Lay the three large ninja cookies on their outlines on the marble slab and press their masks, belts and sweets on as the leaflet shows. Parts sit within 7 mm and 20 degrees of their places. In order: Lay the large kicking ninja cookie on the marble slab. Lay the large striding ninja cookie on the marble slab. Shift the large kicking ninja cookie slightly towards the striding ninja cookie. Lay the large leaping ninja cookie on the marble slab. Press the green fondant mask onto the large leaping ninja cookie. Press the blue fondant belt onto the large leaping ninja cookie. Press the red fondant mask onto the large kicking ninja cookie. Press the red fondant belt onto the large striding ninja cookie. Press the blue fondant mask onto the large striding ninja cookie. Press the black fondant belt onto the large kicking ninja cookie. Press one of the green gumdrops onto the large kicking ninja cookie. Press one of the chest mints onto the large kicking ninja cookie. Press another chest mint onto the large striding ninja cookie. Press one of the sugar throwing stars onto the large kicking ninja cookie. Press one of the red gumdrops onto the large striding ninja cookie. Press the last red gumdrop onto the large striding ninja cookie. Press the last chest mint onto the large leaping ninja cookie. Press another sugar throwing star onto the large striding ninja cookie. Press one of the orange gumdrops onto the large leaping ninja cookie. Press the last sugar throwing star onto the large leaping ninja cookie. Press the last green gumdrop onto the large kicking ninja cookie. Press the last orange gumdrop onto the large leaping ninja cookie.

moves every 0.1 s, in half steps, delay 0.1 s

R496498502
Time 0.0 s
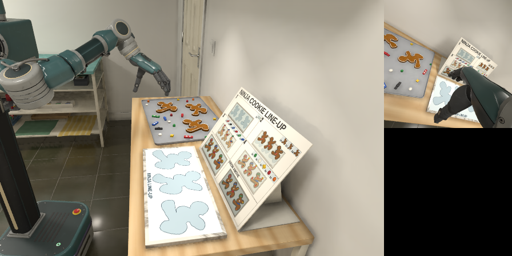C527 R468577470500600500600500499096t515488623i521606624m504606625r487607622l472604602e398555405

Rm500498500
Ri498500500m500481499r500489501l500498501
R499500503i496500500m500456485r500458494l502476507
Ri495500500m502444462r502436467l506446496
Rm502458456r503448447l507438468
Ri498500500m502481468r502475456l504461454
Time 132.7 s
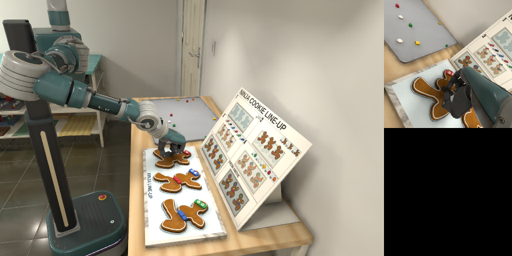C527 R490631440500600500580500560002t518534606i519557608m507544565r490542557l478541552e402547400

R499512503
R499504503
R499502503500502500500
hold
hold
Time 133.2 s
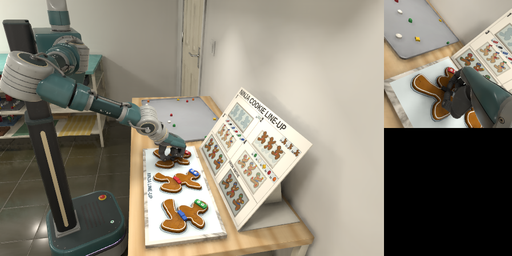C527 R490634440500600500580500560001t518534606i519557608m507544565r490542557l478541552e404547400

hold
Rt500501500i501497499
R499500503t500500501i500499500
R497498503t500499500i500501500
R497494503t500498500i499502500
R499486503t500497501i500503500
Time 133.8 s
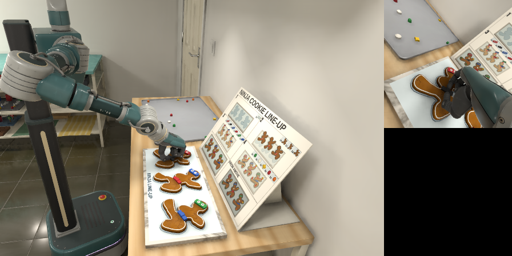C527 R490634440500600500580500559003t518533607i519558609m507544565r490542557l478541552e403547400

R500472504500498500500t500496501i500503500
R499460512500496500500t499493499i499508499m500500504r500499502l500499502
R498452525500494500500t500496499m500500506r500499504l501498503
R496452548500488500500m499500506l501499505e500502500
R495456571500480500500t500501500m499500505
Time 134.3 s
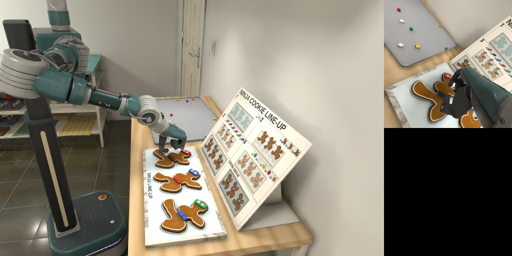C527 R490625443500600500578500562014t517526606i517566608m507544569r490541560l479539555e401546400

R496468590500474500500m500500504r500500502l500500503
R496476601500472500500r500500502
R495486608500470500500r500500502l500500502
R495490608500468500500r500500502
R493496609500468500500r500500502
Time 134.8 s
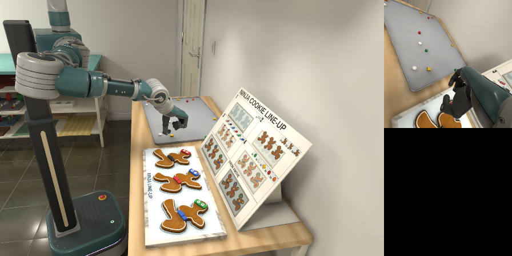C527 R489618467500600500561500579013t517527606i517567608m507544574r490541563l478539559e410547401

R494500611500468500500r500500502
R494504611500470500500
R495508608500470500500
R493514604502470499500
R493520598502470499500
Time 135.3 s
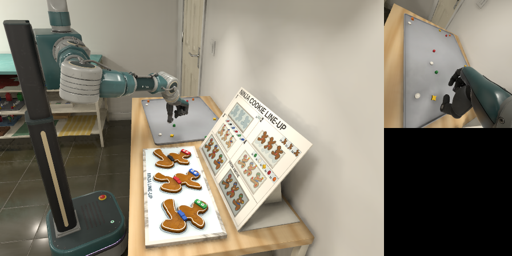C527 R489619496500600499537500593013t517527606i517567608m507544574r490541566l478539559e432552408

R493526585500474500500
R495532571500480500500
R495538546502488499500
R495542527502492499500e527508520
R496536511
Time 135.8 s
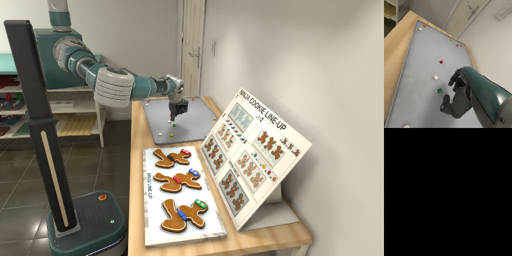C527 R488628514500600500519500598013t517527606i517567608m507544574r490541566l478539559e449559419

R498524505
R496514502
hold
hold
hold
R497508503
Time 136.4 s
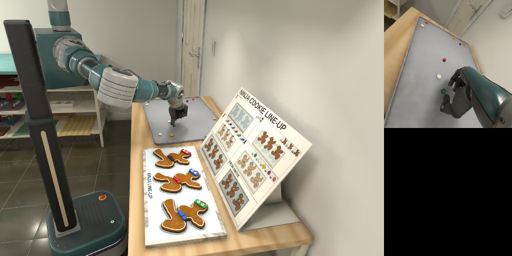C527 R488632514500600500518500598013t517527606i517567608m507544574r490541566l478539559e451559421

R496516506
R497522508
R496520506
R497518503
R496512502
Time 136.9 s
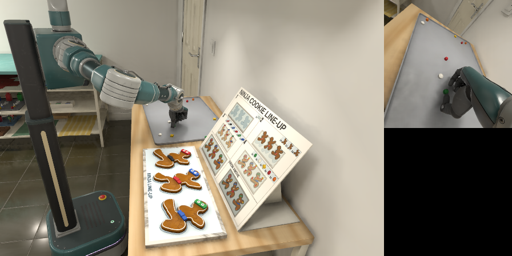C527 R488637516500600500518500598013t517527606i517567608m507544574r490541566l478539559e453560422

hold
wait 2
Rt501505500i501495500
R498500501
Rt500504500i500495500
Ri500495500
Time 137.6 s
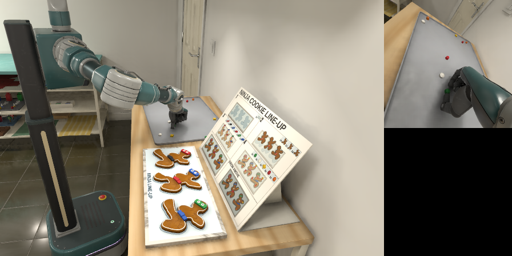C527 R488638516500600500518500598008t518530606i518564608m507544574r490541566l478539559e453561422

Ri500495500
Rt500501500i501495500
Rt500503500i500495500
Rt500504500i500495500
Rt500500499i500499499
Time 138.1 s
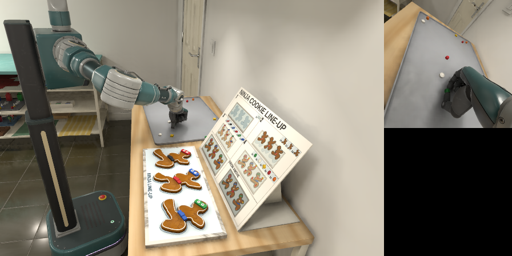C527 R488638516500600500518500598002t517533607i518557608m507544574r490541566l478539559e453561422

Rt501503498i501497497m500500498r500500498l501500498
Rm500500497r500500497
Rt501504498i501496498l501500497
Rt500503499m500500497r500500497
R496498502m500500497r500500497l500500498
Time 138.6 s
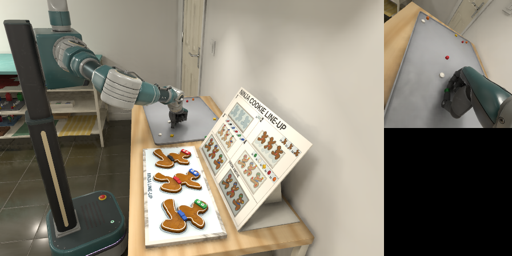C527 R488638516500600500518500598002t518534606i519557608m507544571r490541563l479540557e453561422

Rm500500497l500500498
R496492502m500500497r500500497l500500498
R497478499
R496464491m500500497r500501498l500501498
R493452479
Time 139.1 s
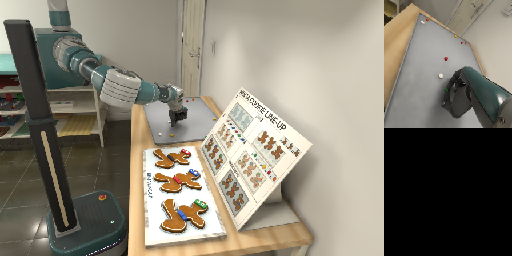C527 R488635516500600500518500598002t518534606i519557608m507544567r490540559l479540554e453560422

R490450459
R485454434m500501499r500501499l500501499
R481462412500498500500
R477470398
R476480392
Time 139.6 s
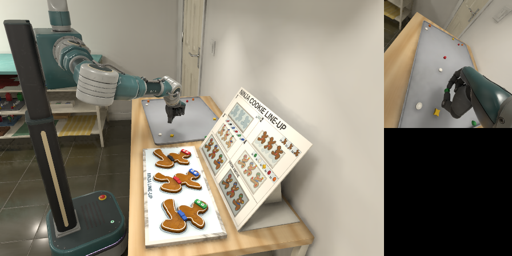C527 R485624500501600500518500598002t518534606i519557608m507545564r490542558l478541552e440555412

R477488389501498502500e411480460
R478494391
R479498393
R480506399498498501500
R480512410
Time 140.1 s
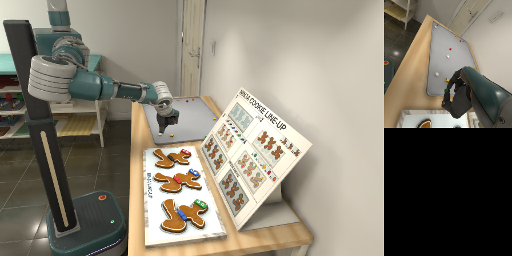C527 R479622471500600501517499599002t518534606i519557608m507545564r490542557l478541552e417549402

R485520425
R488530441
R492536460
R494538478
R497534493
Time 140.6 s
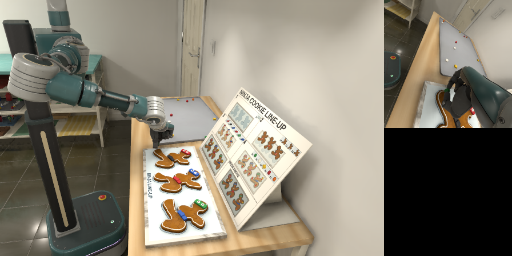C527 R476629454500600500516500599002t518534606i519557608m507545564r490542557l478541552e407548400

R497524499
R500514500
hold
hold
R499500503t500502499i500497499
R499498503t500501500i500499500
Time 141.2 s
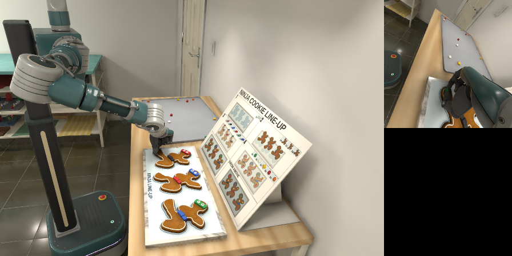C527 R476634454500600500516500599002t518534606i519557608m507545564r490542557l478541552e409549400

Rt500499500i500501500
R498496501t500498500
R498486501t500498500i500502500
R499474503t500497500i500503500
R498460510500498500500t500494501i499507500m500500502r500500501l500499501
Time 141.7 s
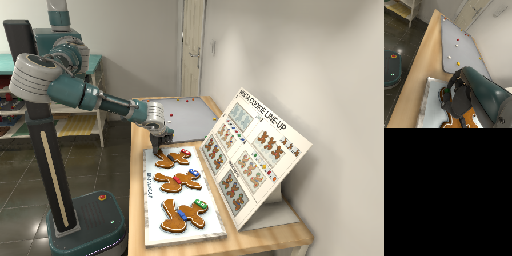C527 R476632454500600500516500599005t518532606i519559608m507545564r490542557l478541552e408549400

R498452519500494500500t500495500i499508500m500499505r500498503l500499504
R496452539500490500500m500499507r500499506
R495458562500486500500m500499506r500499505l500500503e524508504
R496470586500480500500m499500505r500500504
R494482597500476500500l500500502
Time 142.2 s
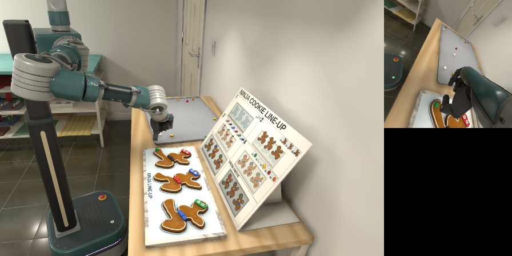C527 R475621463500600500508500600014t518526606i518567608m507544572r490540563l478540556e408548400

R493500600500474500500r500500502
R494512596500476500500m500500501r500500502
R494524582500480500500l501499502
R495532564502484499500
R495540542502490499500
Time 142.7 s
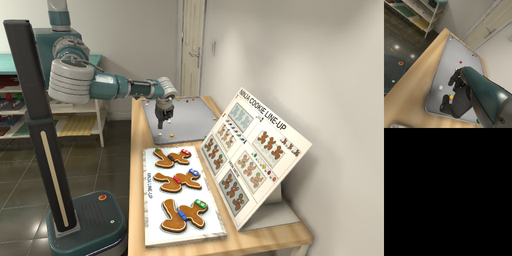C527 R474623487500600499487500599014t518526606i518567608m506544574r490540566l478540559e427551405

R497542521
R497536508500498500500
R497524503
R496512502
hold
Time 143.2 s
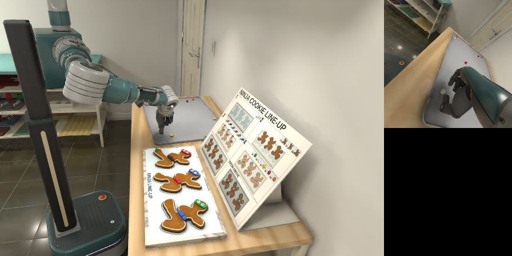C527 R474632491500600500483500599014t518526606i518567608m506544574r490540566l479539559e435553409

hold
hold
R497508503
R497518508
R497522508
R496522506
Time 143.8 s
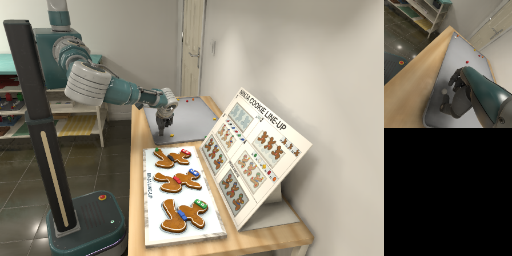C527 R474635492500600500483500599014t518526606i518567608m506544574r490540566l479539559e436554409

R497518503
R496512502
hold
hold
hold
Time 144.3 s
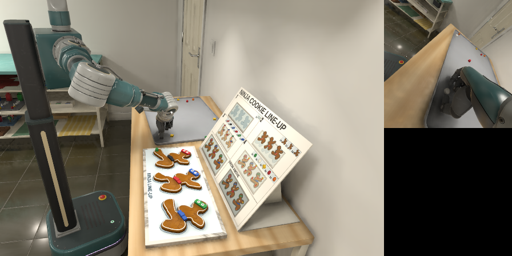C527 R474638492500600500483500599014t518526606i518567608m506544574r490540566l479539559e438554411

Rt499505500i500495500
hold
Ri501494500
Ri501494500
Rt501501500i501494500
Rt500502500i500494500
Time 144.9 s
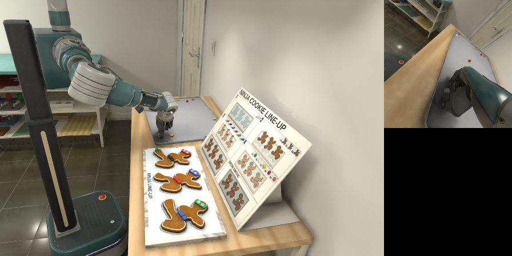C527 R474638492500600500483500599005t517531606i518560608m506544574r490540566l479539559e437554411

Rt500503500i500494500
Rt500501499i500498498m500500499r500500499
Rt501503498i501497497m500500497r500500497l500500497
hold
Rt501505498i501495498m500500497r500500497l501500497
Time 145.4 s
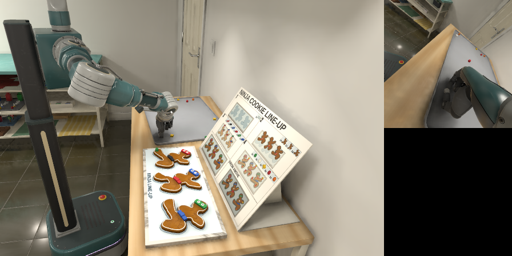C527 R474638492500600500483500599003t518532606i518558608m506544572r490540564l479539558e437554410

Ri501494498m500500497r500500497l501501498
hold
Rt500503498m500500497r500500497l500500498
Ri501494497m500500497r500500497l500500498
hold
Rm500500497r500501498l500501498
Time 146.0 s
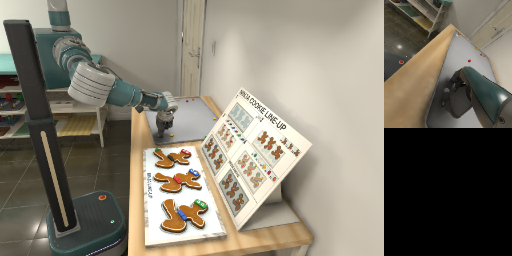C527 R474638492500600500483500599003t518533606i519558609m506544568r490540560l479540554e437554410

R496502502
hold
Rt499503498m500501499r499501499
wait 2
R498488501
R499472498
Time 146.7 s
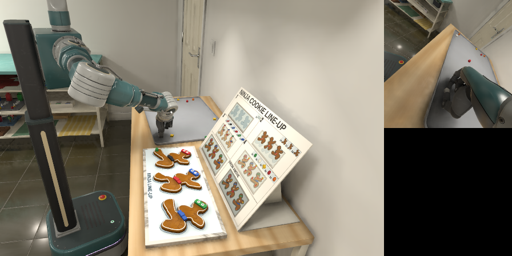C527 R474638492500600500483500599003t518533606i519558609m506545564r490542557l478541552e437554411

R504456489
R508448474500498500500
R521448451500494500500
R533454428500490500500
R542464410500488500500e474502486
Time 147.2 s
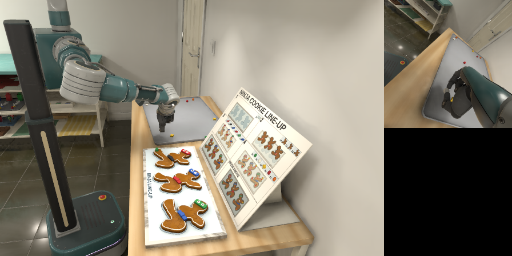C527 R476628487500600500481500598003t517533607i519558609m506545564r490542557l478541552e432552408

R545474402500488500500
R546486399500488500500
R544494400500486500500
R540504411500488500500
R536512421498490501500
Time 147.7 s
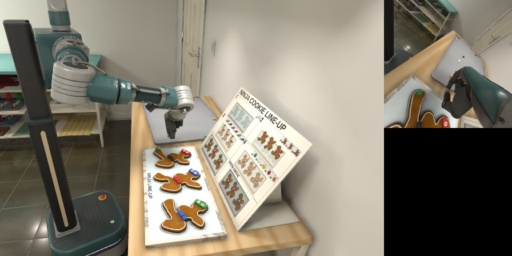C527 R488622461500600501471499596003t517533607i519558609m506545564r490542557l478541552e428552406

R528526436498492501500
R521534451497494499500
R512538473497496499500
R505538487
R501530497
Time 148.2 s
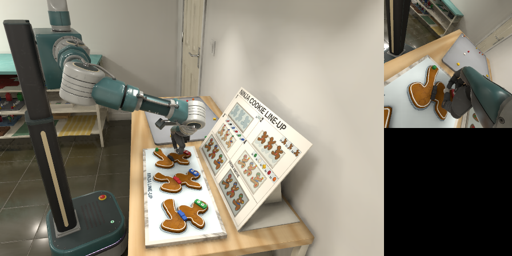C527 R495629446500600500465500594003t517533607i519558609m506545564r490542557l478541552e433553408

R497520499
R496508500
hold
hold
Rt500501499i500497498
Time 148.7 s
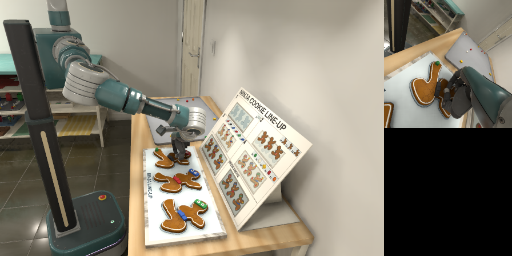C527 R495633445500600500464500593003t517533606i518558609m506545564r490542557l478541552e435554409

R496502502t500500501i500499500
R496500502t500499500i500501500
R496496502t500498500i500502500
R496486502t500497500i500503500
R497472503t500496500i500503500
R495456513t500494501i499508500m500499504r500500502l500499502
R491448528t500496500i499506499m500499507r500500504l501498503
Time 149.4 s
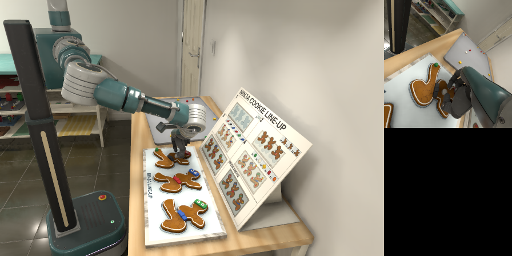C527 R495630446500600500464500593009t517529606i518562609m506545564r490542557l478541552e434553408

R487450552t500498500m500499507r500499503l500498505
R484458576m500500506r500498504
R482470594r500498503l500500503
R479478607r500499503
R476486610m500500501r500500502l501500502
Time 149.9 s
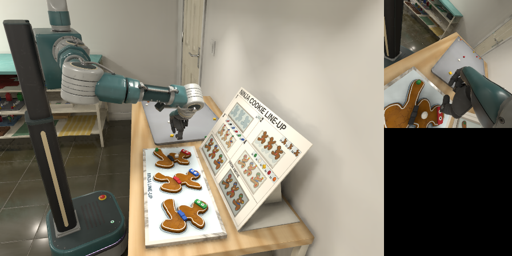C527 R492619463500600500464500593014t517526606i517567608m506544573r490539563l478539558e432553408

R477492612500502500500
R476498610r500501502
R476500610
R478502609502502499500
R478506609
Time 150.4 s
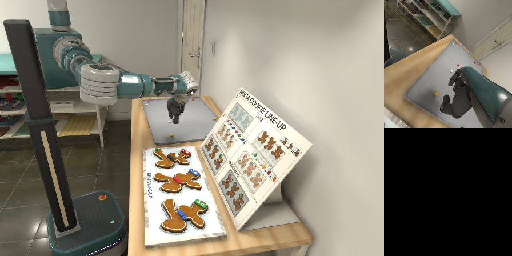C527 R487618492500600499465501594014t517526606i517567608m506543574r490540566l479539559e442555413

R477512608
R478518605e555512547
R479526593500502500500e551508549
R483532576
R487540552
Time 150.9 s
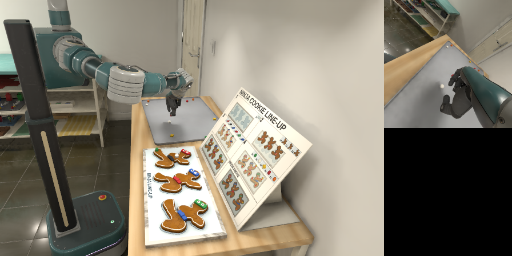C527 R482623518499600499467500594014t517526606i517567608m506543574r490540566l479539559e456558425

R490542531
R495536513
R495528504
R496516502
hold
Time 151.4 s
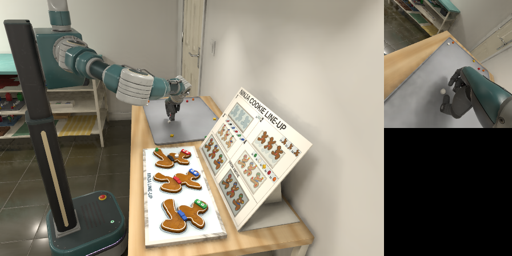C527 R481632524500600500467500594014t517526606i517567608m506543574r490540566l479539559e461562431

hold
hold
R497506503
R496516506
R496522506
R498520505
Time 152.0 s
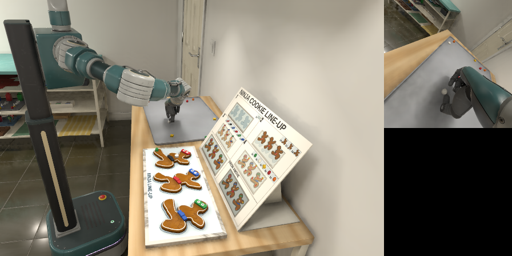C527 R481635525500600500467500594014t517526606i517567608m506543574r490540566l479539559e461562432

R497516503
R496512502
hold
hold
hold
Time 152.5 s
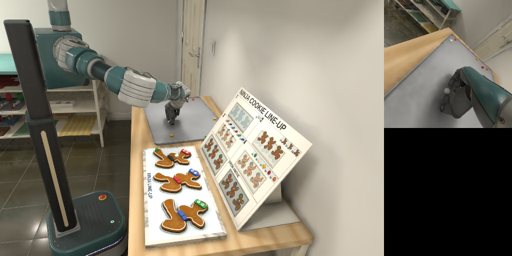C527 R481638525500600500467500594014t517526606i517567608m506543574r490540566l479539559e462564433

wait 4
Rt501505500i501495500
R498498501
Ri500495500
Rt500502500i500495500
Ri501495500
Rt500502500i501495500
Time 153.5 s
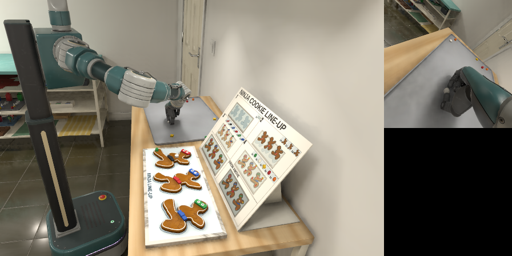C527 R481638525500600500467500594006t518531606i518562608m506543574r490540566l479539559e462564433

Rt500503500i501495500
Rt500500499i500499499
Rt500502499i500497498m500500499r500500499l500500499
Rt500503498i500497497m500500497r500500497l501500497
Rt500504498i500496498
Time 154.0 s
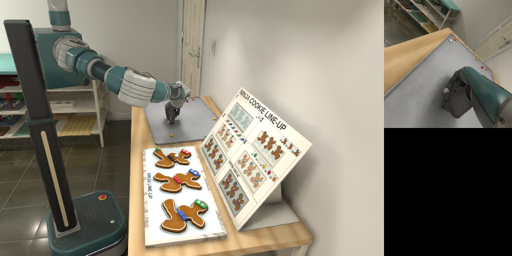C527 R481638525500600500467500594003t517532606i519558608m506544574r490540566l479539559e462564433

Rm500500497r500500497
Rt500503499i501495498m500500497r500500497l500500497
Rm500500497
Rm500500497r500500497
R497492499m500500497r500501497l500501498
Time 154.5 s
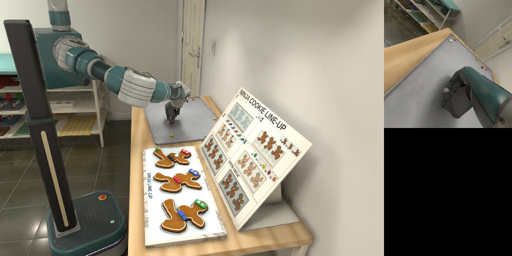C527 R481638525500600500467500594002t518533606i518558608m506544569r490540561l479539555e462564433

R497480499
R499466489m500501498
R501458473
R508456450502502499500m500501499r500501499l500501499
R513460428500504500500
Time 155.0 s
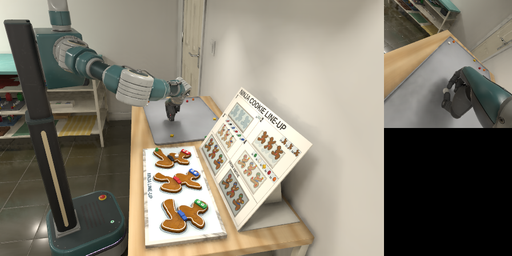C527 R482632523500600500467500594003t518533607i519557608m506544565r490541558l479540553e460562430

R517468408500504500500
R519474399500504500500
R520480391500504500500
R522484391500504500500
R521488389498504501500
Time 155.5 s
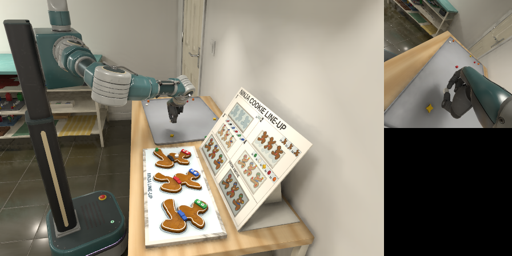C527 R486624499500600501470499595003t518533607i519557608m506545565r490542558l478541552e446556416

R522490391498504501500
R522490391500504500500e459494473
R521492389500504500500e463496477
R521494389e470498483
R521496389497504499500e480496490
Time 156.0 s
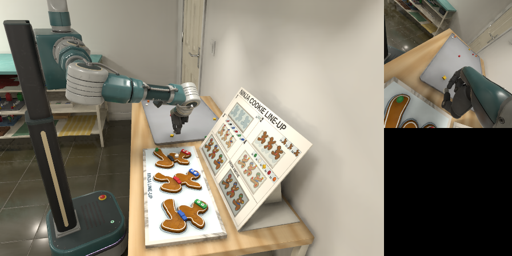C527 R492622470500600501474499597003t518533607i519557608m506545565r490542558l478541552e434553409

R522500391498504501500e486498493
R521502389498504501500e494500496
R522502391500504500500
R521504393499504498500
R518510401497504499500
